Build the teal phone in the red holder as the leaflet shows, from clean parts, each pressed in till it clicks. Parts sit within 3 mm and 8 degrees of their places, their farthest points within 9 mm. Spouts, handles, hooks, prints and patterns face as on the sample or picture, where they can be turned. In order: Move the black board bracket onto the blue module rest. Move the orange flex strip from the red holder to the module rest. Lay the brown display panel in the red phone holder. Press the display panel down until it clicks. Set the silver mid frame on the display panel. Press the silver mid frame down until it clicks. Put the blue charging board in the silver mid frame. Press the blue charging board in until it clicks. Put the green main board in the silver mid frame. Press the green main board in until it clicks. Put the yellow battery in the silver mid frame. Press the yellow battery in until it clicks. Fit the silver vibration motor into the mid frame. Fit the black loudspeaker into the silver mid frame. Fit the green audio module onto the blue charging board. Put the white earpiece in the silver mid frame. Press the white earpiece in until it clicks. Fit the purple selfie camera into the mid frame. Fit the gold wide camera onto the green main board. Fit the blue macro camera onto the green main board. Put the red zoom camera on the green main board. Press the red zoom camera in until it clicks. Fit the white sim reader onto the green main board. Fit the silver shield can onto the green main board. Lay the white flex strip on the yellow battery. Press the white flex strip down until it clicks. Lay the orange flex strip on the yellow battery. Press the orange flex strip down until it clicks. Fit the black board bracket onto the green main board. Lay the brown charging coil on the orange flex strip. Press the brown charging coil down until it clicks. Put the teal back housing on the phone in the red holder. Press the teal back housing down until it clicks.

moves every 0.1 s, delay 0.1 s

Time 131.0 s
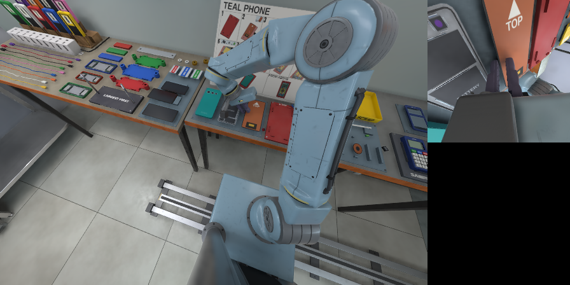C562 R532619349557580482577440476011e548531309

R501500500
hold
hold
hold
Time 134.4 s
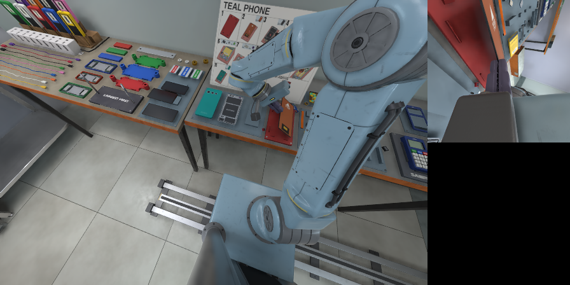C562 R562606340578558476555418483001e550523297

hold
R500500500
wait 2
R500504500
R499508500
R499508501
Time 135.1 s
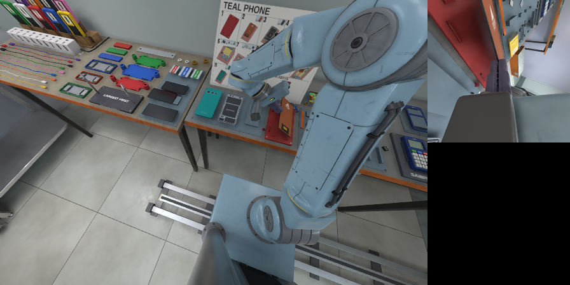C562 R562606340578558476555418483001e550523298

R499506500
R500506500
R499505500
R499503500
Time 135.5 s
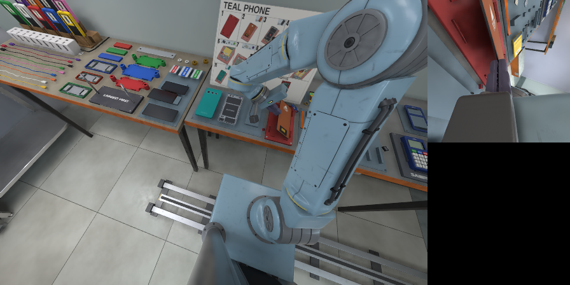C562 R562609340578558476555418483001e550525300

R500501500499500500500
hold
hold
R499502500500500500512
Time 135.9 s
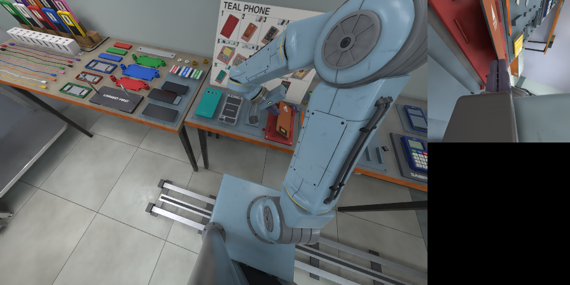C562 R561610340578557475555418483001e550525301

R499504500
R498506501
R497507501e503504507
R497508501
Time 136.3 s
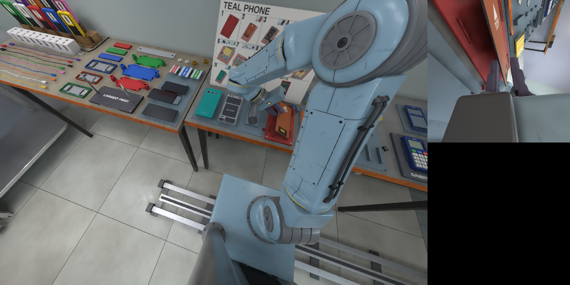C562 R561612340578557475554418483018e550526302

R498509501500501501500
R498509501502500505500
R498509501503500510500
R499506500505500515500
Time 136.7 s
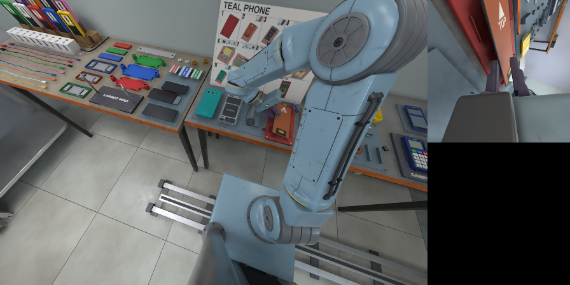C562 R560615341576560476557420482018e551527304

R499503500507500520500
R500501499508500523500
R500502500508500524500
R499502500507500523500
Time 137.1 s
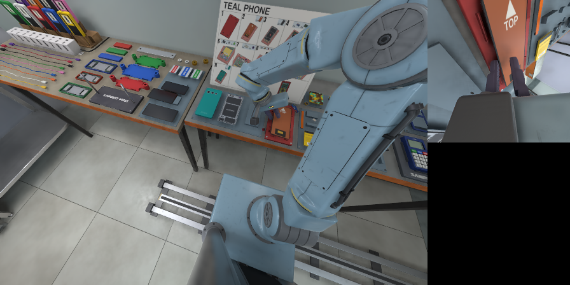C562 R559617341556581482577441476018e558522295

R499502500507500523500
R499502500507500521500
R499501501506500519500
R498499501505500516500
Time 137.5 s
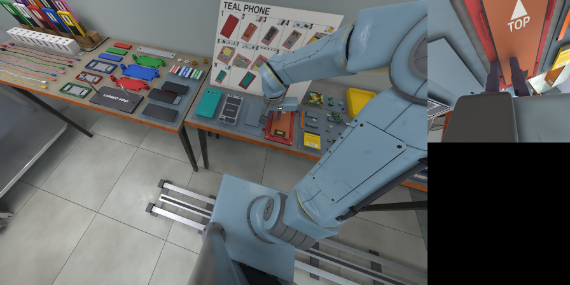C562 R559618341526596492592473471018e563518284

R499498501504500513500
R499499501503500507500
hold
hold
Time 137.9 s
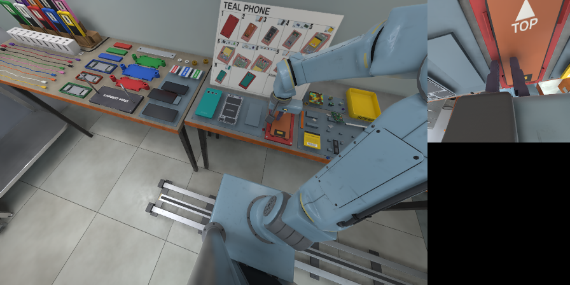C562 R558618341507600498595493470018e566517279

hold
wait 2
R499497500501500504500
R501494499502500507496
R512494496501500505500
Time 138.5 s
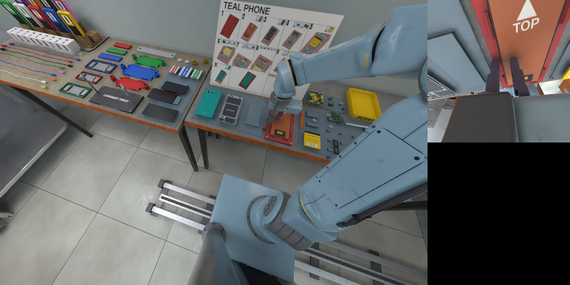C562 R558618341505600499595495470018e566516279

R522496493500500502500
R524497492
R520498493
R512500496
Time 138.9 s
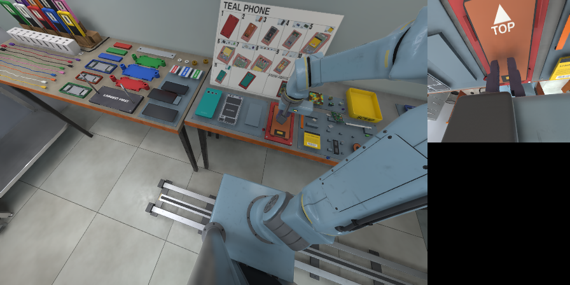C562 R565615339500600500595500470014e567515274

hold
hold
hold
hold
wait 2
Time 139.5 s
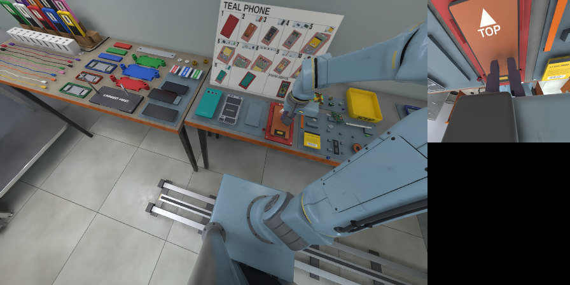C562 R568615338500600500595500470014e567515273

R500504500
R500507500501500500500
R500507500
R500506500
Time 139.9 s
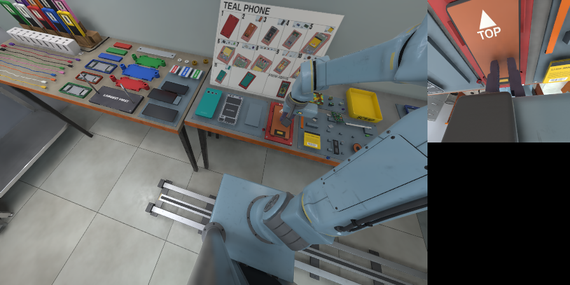C562 R568617338500600500595500470014e568515274

R500506500
R501505500
hold
R501505500
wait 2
R500508499
R500511499
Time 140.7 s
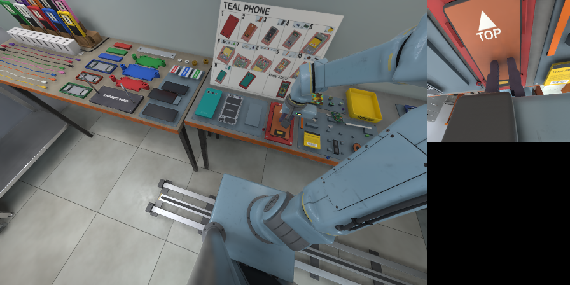C562 R568618338500600500596500470014e568516275

hold
R501510499
hold
hold
R501500499
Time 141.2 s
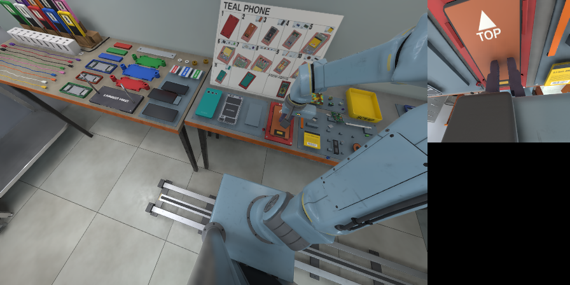C562 R568619338500600501596500470014e569516275

R499491500499499501540
R492482504500493500540
R483479508500485500540
R473485512500476500538e499500502
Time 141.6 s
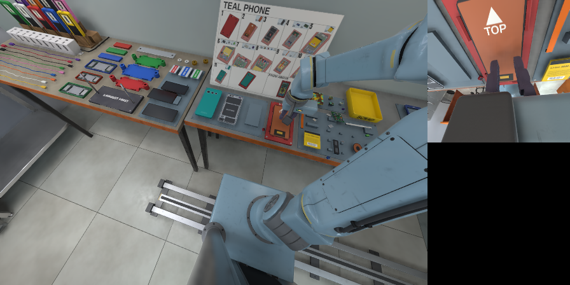C562 R566614339500600500597500477030e567515273

R466492515500469500500e504503510
R462497517500465500500e505505517
R459499517500463500500e506506522
R459500517500463500500
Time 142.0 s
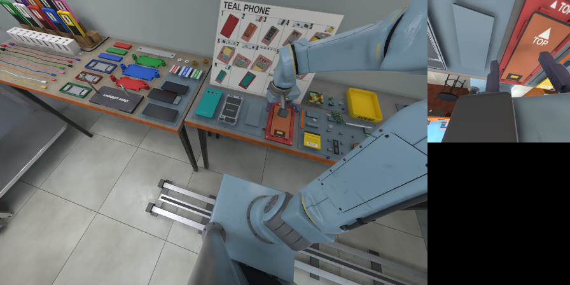C562 R551610346500600500597500525062e567516277

R458501518500462500500
R458501518500462500500
R460501518500463500500
R463502516500467501500
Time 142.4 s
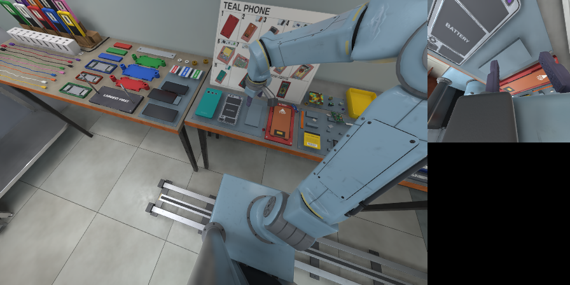C562 R532610353501600500567500574062e569521289

R468503514500471501500
R476503510501478500500
R485503506501486500500
R493502503500494500500
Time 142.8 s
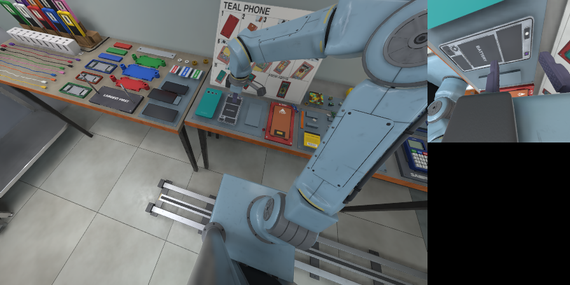C562 R520611358500600500533500594062e568526301

hold
R500500500500500500500
hold
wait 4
R500505500
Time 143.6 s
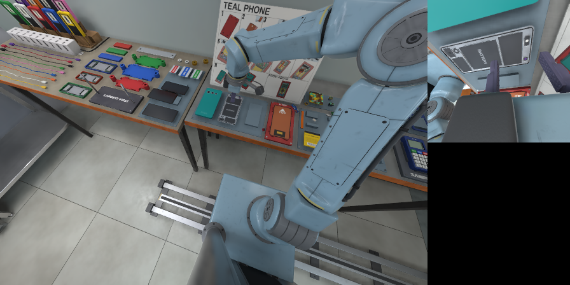C562 R519612359500600500530500595062e567527303

R501509499
R501510499
R500508500
R500508501
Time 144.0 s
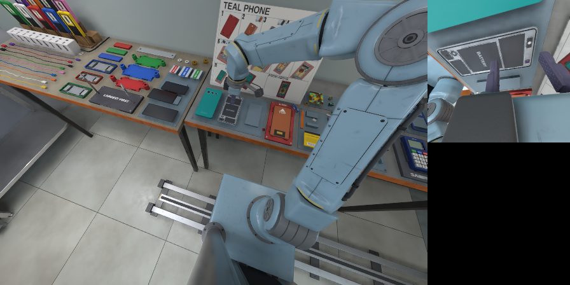C562 R519615359500600500530500595062e567528304

R500507500
R500506500
R500504500
hold
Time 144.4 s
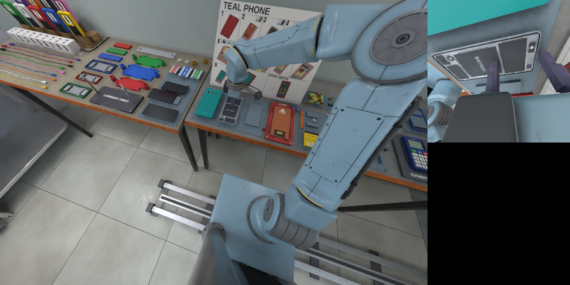C562 R519618359500600500530500595062e567529305

hold
R500501500500500500490
hold
hold
